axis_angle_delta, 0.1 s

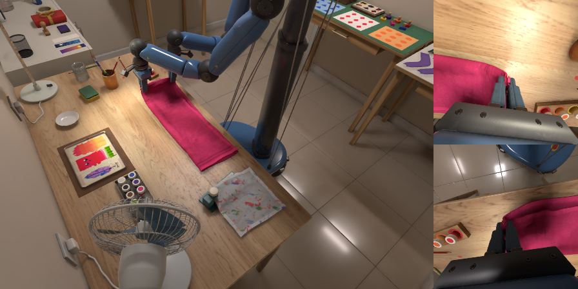R 450 -16 824, 13 0 -99, -57 82 -7, 9. L 582 73 826, 6 -4 -100, 58 -81 7, 10. Base. Camera 289 1131 1656, -6 -64 -76, -100 3 5

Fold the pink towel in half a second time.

right position: -0.9 1.0 1.8; rotation: -0.54 -0.83 -0.15 6.9; gripper: 0.7
left position: -0.7 1.2 1.8; rotation: -0.81 -0.58 -0.08 6.5; gripper: 0.8
base: 0.0 0.0 0.0
